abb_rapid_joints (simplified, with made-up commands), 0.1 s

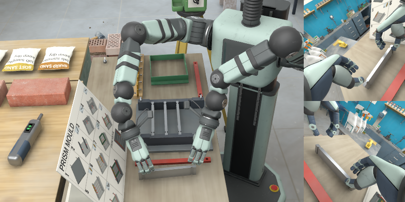R joints 113 26 36 75 4 -33 -54, 598 -122 66, -20 20 -96, 71 70 0, 25, tips 13 20 105, 17 58 105, 3 58 105, -11 58 102. L joints 130 -1 48 107 48 12 40, 523 -2 99, 10 -27 -96, -94 -34 0, 24, tips 13 -21 105, 18 -58 105, 3 -58 105, -10 -59 102. Torso joints 721. Base. Camera 1345 390 1065, -65 -43 -63, -51 86 -5
T_ROB_R: MoveAbsJ [113.2,26.2,35.7,74.8,4.4,-32.7,-53.8], v10, fine, tool0;
T_ROB_R: g_MoveTo 25.1;
T_ROB_R: Set_thumb [12.6,20.4,104.6];
T_ROB_R: Set_index [17.3,58.4,105.1];
T_ROB_R: Set_middle [3.2,57.8,105.4];
T_ROB_R: Set_ring [-10.9,58.5,101.6];
T_ROB_L: MoveAbsJ [130.2,-1.2,47.6,107.2,48.0,12.1,39.7], v10, fine, tool0;
T_ROB_L: g_MoveTo 24.3;
T_ROB_L: Set_thumb [13.0,-20.9,104.6];
T_ROB_L: Set_index [17.6,-57.8,105.1];
T_ROB_L: Set_middle [3.5,-57.7,105.0];
T_ROB_L: Set_ring [-10.3,-58.8,102.4];
Set_torso [720.5];
Set_base [0.0,0.0,0.0];

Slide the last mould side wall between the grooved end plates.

T_ROB_R: MoveAbsJ [113.2,26.0,35.7,74.8,4.5,-32.6,-53.7], v10, fine, tool0;
T_ROB_R: g_MoveTo 25.4;
T_ROB_R: Set_thumb [12.4,21.0,104.9];
T_ROB_R: Set_middle [3.2,57.9,105.4];
T_ROB_L: MoveAbsJ [125.9,-8.6,48.1,99.7,52.5,9.9,46.9], v300, fine, tool0;
T_ROB_L: g_MoveTo 25.0;
T_ROB_L: Set_thumb [13.2,-21.4,104.6];
T_ROB_L: Set_middle [3.5,-57.2,105.0];
T_ROB_L: Set_ring [-10.4,-58.2,102.6];
